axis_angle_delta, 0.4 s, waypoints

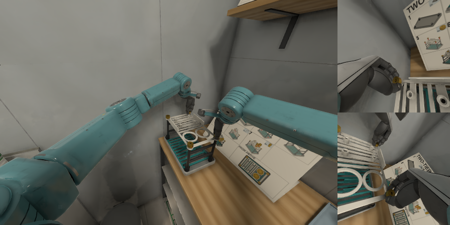R 620 87 185, 0 1 -100, 99 15 0, 17, tips 15 30 124, 24 61 126, 6 61 125. L 747 280 186, 0 1 -100, -100 -8 0, 16, tips 16 -31 124, 24 -62 125, 6 -63 125. Base. Head 34 29. Camera 186 50 508, 73 48 -49, 55 -83 0

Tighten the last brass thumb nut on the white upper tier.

right position: 0.0 0.0 0.0; rotation: -0.01 0.01 -1.00 22.0; gripper: 0.1; thumb: 0.1 1.4 -0.4; index: -0.2 -0.9 -0.3; middle: 0.0 -0.6 -0.2
left position: 0.1 0.0 0.0; rotation: -0.02 -0.02 -1.00 21.9; gripper: 0.1; thumb: 0.1 -1.8 -0.6; index: -0.2 0.9 -0.3; middle: 0.0 0.8 -0.3
base: 0.0 0.0 0.0
